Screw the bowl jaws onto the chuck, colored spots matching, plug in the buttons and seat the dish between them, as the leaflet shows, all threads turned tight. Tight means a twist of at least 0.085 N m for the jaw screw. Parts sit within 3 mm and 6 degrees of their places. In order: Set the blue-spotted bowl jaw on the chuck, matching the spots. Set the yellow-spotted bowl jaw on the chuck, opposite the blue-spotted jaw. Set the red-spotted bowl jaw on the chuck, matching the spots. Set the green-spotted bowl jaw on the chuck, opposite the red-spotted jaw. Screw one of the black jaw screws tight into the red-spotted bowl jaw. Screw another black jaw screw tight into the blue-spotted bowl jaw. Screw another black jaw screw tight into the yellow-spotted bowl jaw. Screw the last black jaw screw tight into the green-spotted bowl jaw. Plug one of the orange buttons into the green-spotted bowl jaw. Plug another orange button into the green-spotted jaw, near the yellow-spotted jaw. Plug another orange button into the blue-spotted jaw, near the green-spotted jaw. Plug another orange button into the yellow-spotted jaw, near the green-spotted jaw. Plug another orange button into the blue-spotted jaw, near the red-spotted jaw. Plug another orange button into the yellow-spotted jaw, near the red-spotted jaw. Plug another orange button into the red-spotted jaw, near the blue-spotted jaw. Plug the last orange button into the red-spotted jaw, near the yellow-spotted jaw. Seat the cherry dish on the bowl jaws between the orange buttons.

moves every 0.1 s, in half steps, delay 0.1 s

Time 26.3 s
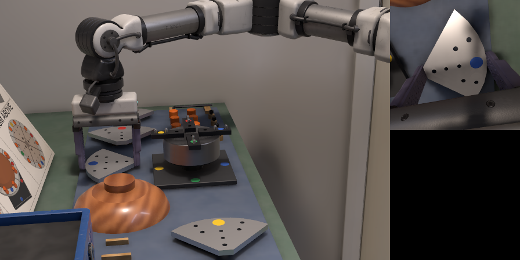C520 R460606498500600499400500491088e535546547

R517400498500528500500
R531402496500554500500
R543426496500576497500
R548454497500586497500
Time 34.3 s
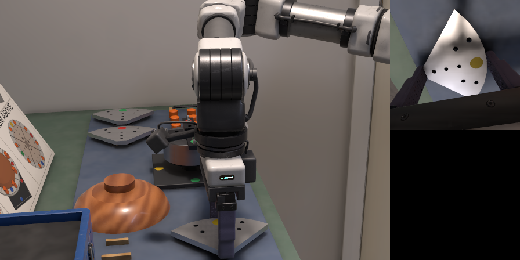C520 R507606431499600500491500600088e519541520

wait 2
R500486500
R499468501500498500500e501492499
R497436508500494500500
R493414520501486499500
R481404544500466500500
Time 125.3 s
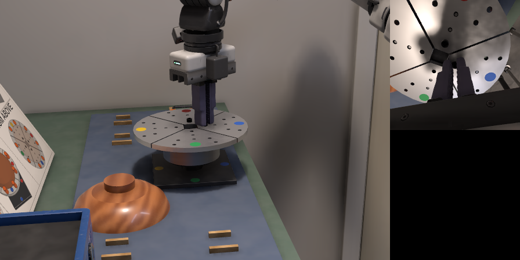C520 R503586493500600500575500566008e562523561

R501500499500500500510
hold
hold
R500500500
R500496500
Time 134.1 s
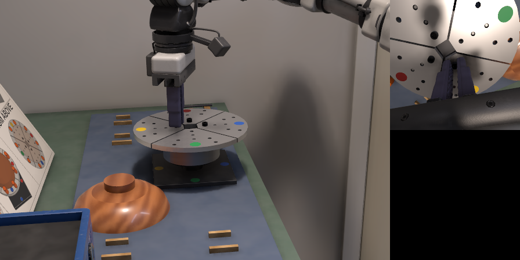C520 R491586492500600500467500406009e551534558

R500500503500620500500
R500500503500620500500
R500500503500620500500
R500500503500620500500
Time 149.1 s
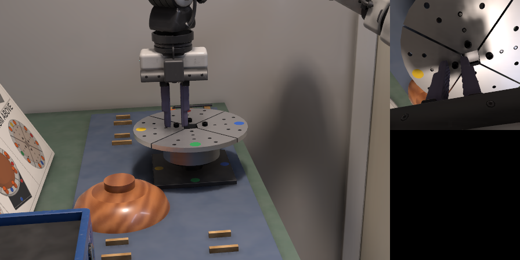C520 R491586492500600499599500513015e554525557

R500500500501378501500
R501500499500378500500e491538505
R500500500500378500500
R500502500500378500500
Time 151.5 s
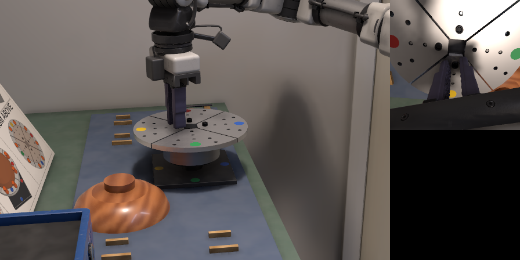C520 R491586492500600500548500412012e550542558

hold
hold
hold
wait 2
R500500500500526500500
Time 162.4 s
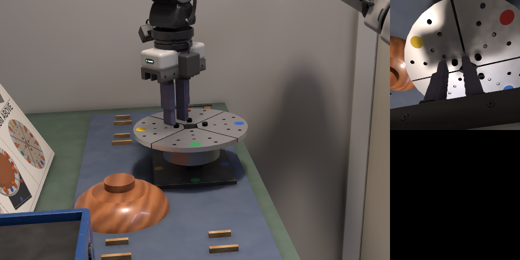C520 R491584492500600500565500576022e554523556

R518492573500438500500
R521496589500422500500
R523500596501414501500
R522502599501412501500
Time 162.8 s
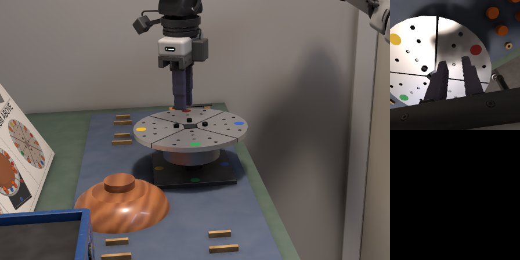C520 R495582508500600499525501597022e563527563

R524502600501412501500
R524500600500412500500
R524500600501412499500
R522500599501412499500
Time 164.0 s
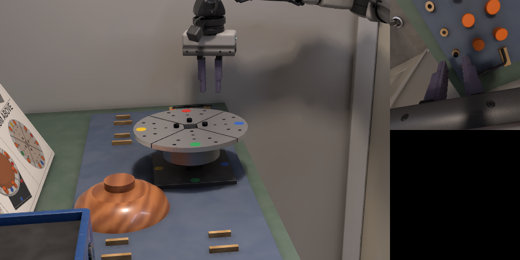C520 R508594563500600500401501513022e596544575

R501526504
R500510500
hold
hold
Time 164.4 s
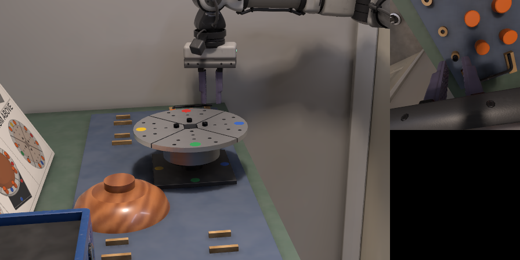C520 R508599563500600500401500511022e597548575

R500502500
R500512500
R501524501
R501528501501498501500
R500524500
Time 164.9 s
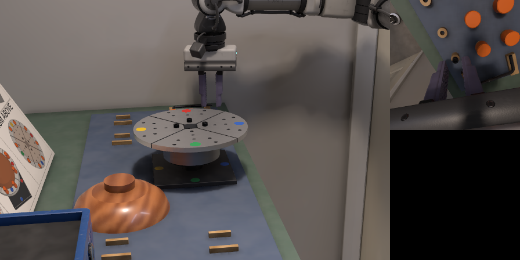C520 R508601563500600500401500511022e597549575

R500514500500500500500
R499506499
hold
R500500500500500500478
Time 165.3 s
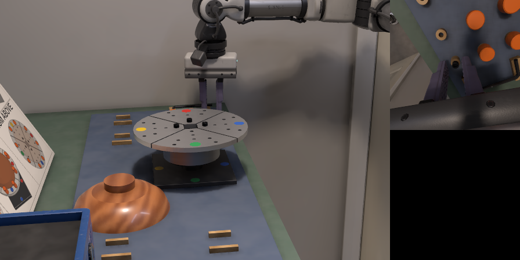C520 R508605563500600500401500511022e597551575

hold
hold
hold
hold
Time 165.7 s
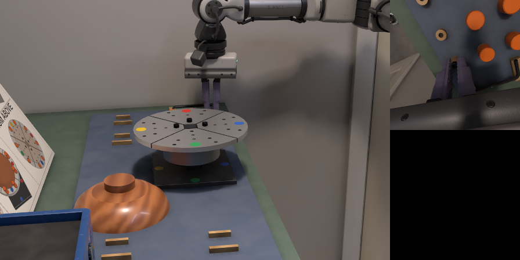C520 R508605563500600500401500511009e597551575

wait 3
R500486500
R499468499
R499438493500494500500
R498414483500484500500
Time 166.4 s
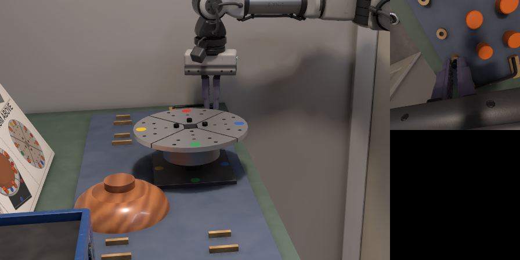C520 R508602563500600500401500511009e597549575

R493400457500462500500
R489406429500440500500e472442490
R487432406500422500500e464442487
R485460395500412500500e458466490
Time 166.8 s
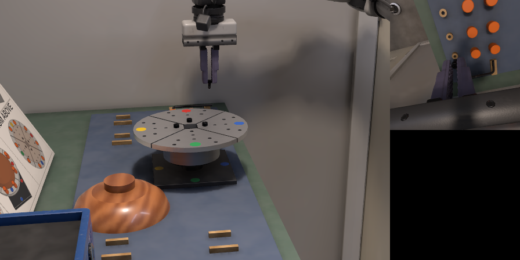C520 R507583555500600500401500486009e594539574

R485484389499408499500
R485496389499406499500
R487500390499406499500
R487500390499406501500e433504483
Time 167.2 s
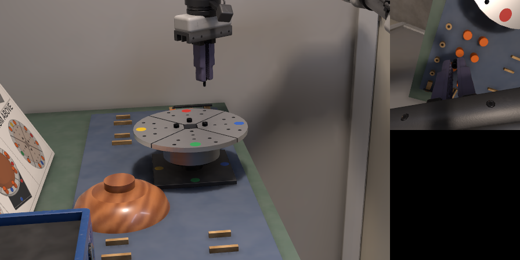C520 R504578533500600500430500429009e583535572

R487500390499406501500e437478476
R485500392500406500500e433474471
R487500390500406500500
R485502392499408501500
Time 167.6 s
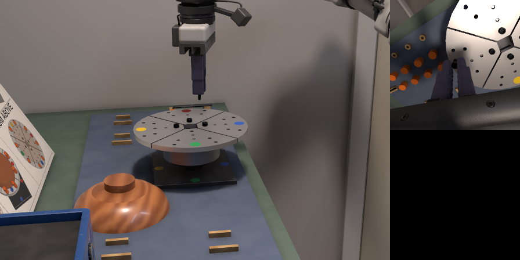C520 R501578511500600500489500401009e570533567

R486502399499416501500
R488502413500426500500
R493512442500450500500
R496520469500472500500
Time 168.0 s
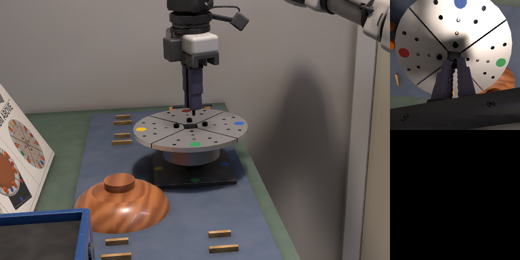C520 R498578491500600500548500412009e553535560

R499516490
R500506497
hold
R500500500
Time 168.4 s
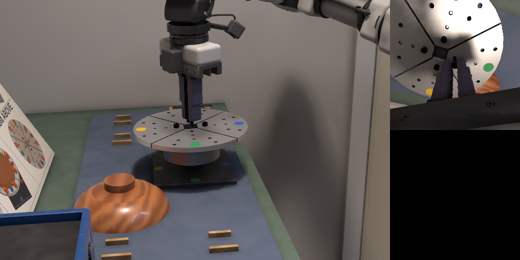C520 R498581487500600500558500419009e550537558

hold
R499502501
R499506501
R499510501
R500510500
R500510500
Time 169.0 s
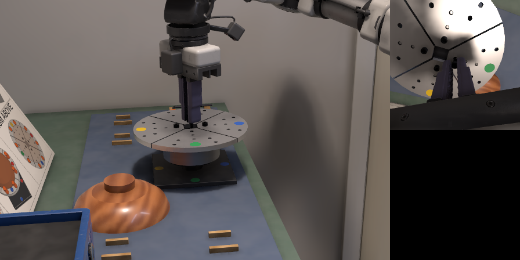C520 R497582487500600500558500419009e550537558

R500512500
R500514500
R501512501
R501508501
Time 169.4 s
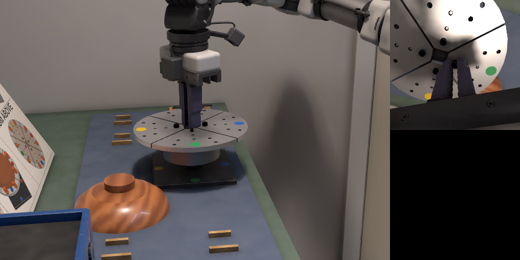C520 R497585487500600500558500419009e550538558

hold
hold
R499502501500526500500
R499502501500554500500
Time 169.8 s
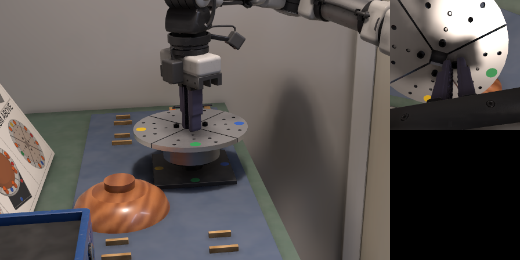C520 R498586487500600500558500419009e550539558

R500502503500586500500
R500500503500608500500
R500500503500618500500
R500500503500620500500
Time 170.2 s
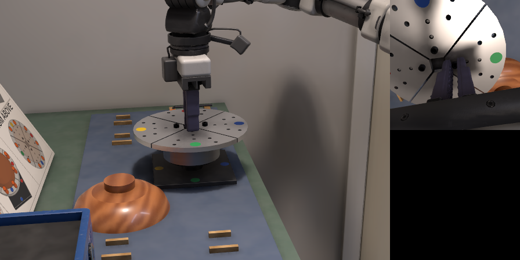C520 R498586487500600500508500400009e551535558

R499500501500622500500
R497500503500622500500
R497500503500622500500
R498500504500622500500e512456492
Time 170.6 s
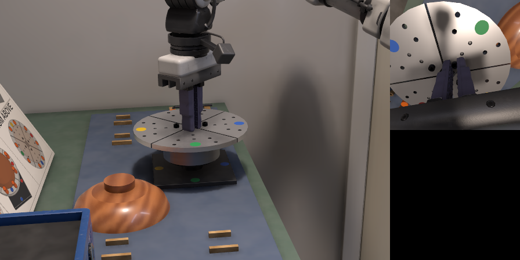C520 R498586487500600500431500428009e553529557

R497500503500622500500e506480497
R497500503500622500500e501494499
R497500503500620500500
R497500503500620500500e500500500
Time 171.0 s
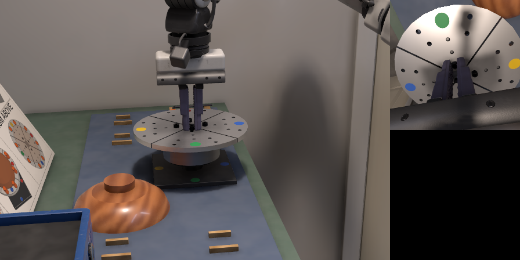C520 R498586487500600500400500504009e554524557

R497500503500622500500
R497500503500622500500e497510503
R497500503500622500500e499506501
R497500503501622499500e499498499
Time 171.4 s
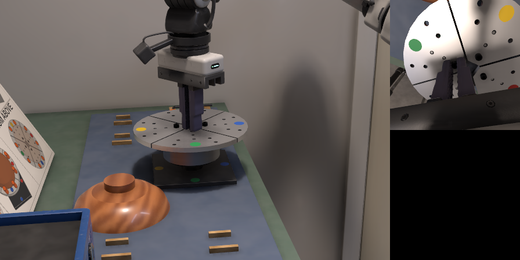C520 R498586487500600500437500578009e554524556

R497500503501622499500e499500499
R497500503503620500500
R497500503501620501500e500500500
R497500503500622500500e501500501
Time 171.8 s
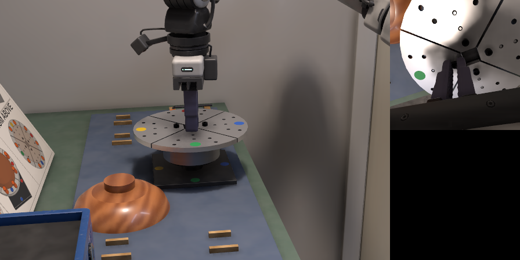C520 R498586486501600500517500599009e554523556

R497500503500622500500e500506503
R497498503500622500500e500502500
R497498503501622499500e501494499
R498498504501618499500
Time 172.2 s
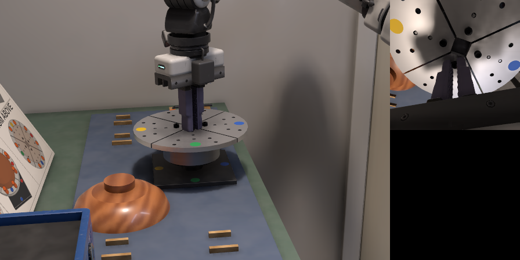C520 R498586486500600500585500553009e554524557

R498498504501600501500
R497498503501572501510
R497498503501518499507
R498498504501464499500
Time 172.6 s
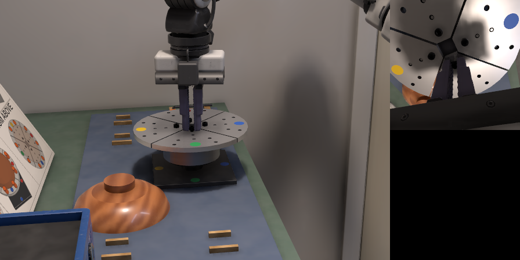C520 R498586486500600499599500487009e555519555

R498498504501418501500
R500500500500392503500
R499500499501380501500
R499502499500378500500e485546508
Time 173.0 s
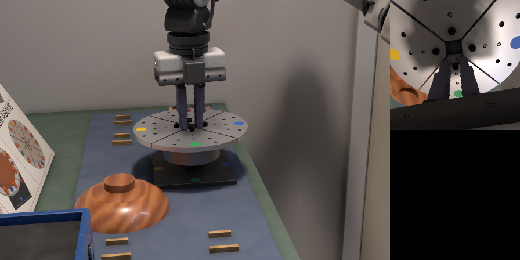C520 R498586487500600500595500532016e554523556

R500500500500378500500
R501500501500378500500
R501500499501378501500
R501502499501378501500
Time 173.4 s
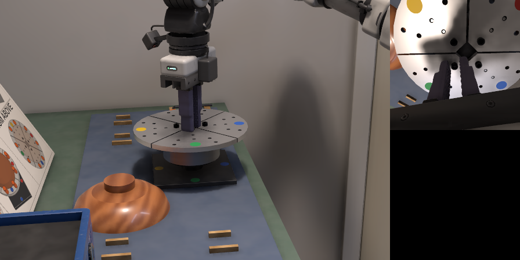C520 R497586487500600500537500593016e552531558

R500502500500378500500
R500500500500378500500
R500500500500378500500
R500500500500378500500
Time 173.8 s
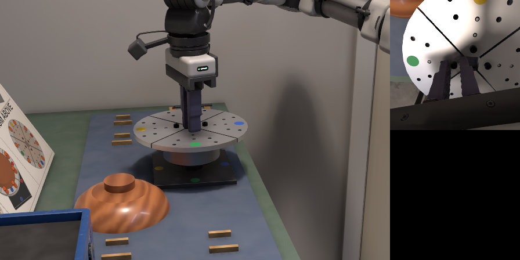C520 R497586487500600500453500588016e551537558

R500500500500378500500
R500502500500378500500e501500501
R500502500500378500500
R500500500500378500500
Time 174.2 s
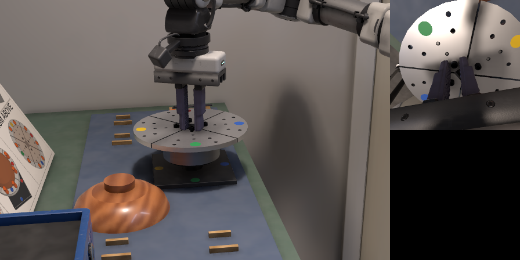C520 R497586487500600500402500522016e550541558

R500500500499378501500e497518500
R500500500499378501500e506486500
R500500500500378500500
R500500500500380500500
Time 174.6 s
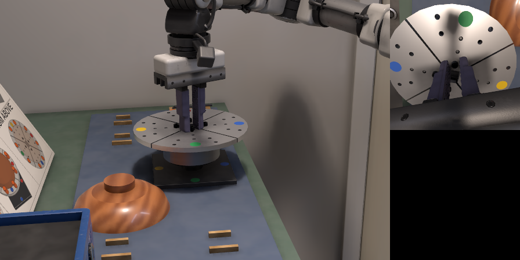C520 R497586487500600500420500440016e550541559

R500502500500378500500e497508500
R500500500500378500500e503484500
R500498500500378500500
R500500500500382500485
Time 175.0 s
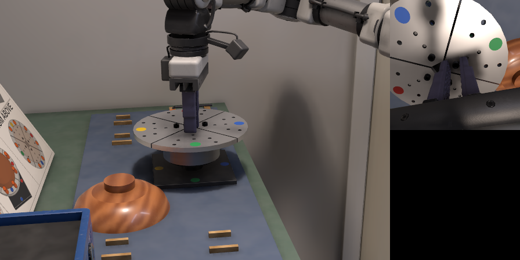C520 R497586487500600500494500400016e550541558

R500502500499400501500
R500500500500424500500
R500500500500458500500
R499500501501484501500
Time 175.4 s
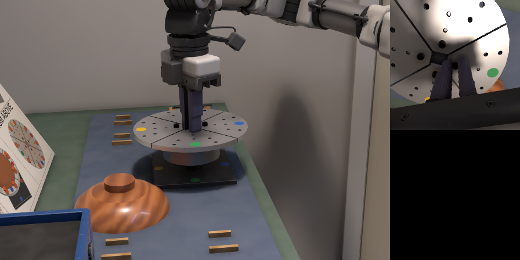C520 R498586487500600499560499420009e549544558

hold
hold
hold
hold
R499500501500528500500
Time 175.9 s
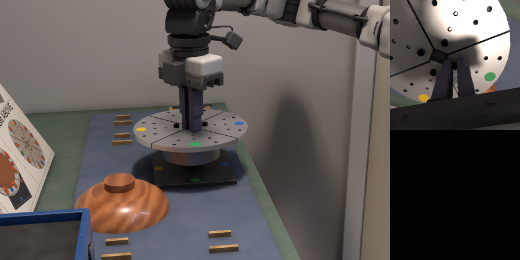C520 R498586487500600500566500425009e549545558

R499500501500558500500
R499500501500588500500
R499498501501610499500
R499498501501622499500
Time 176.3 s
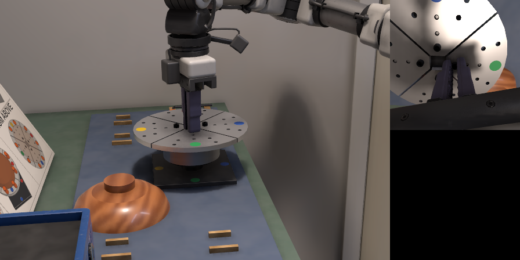C520 R498586487500600500528500404009e550543558

R499498501500624500500
R499498501501624501500
R497498503500624500500
R497498503500624500500
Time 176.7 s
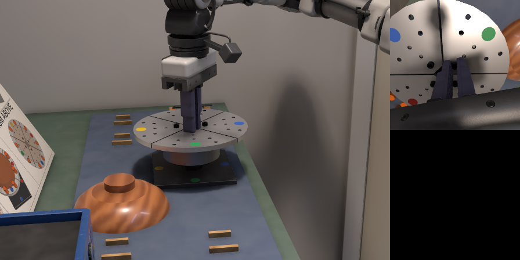C520 R498586487500600500445500416009e551537558

R497498503500626500500
R497498503501626501500
R497498503503624500500
R498498504501624499500
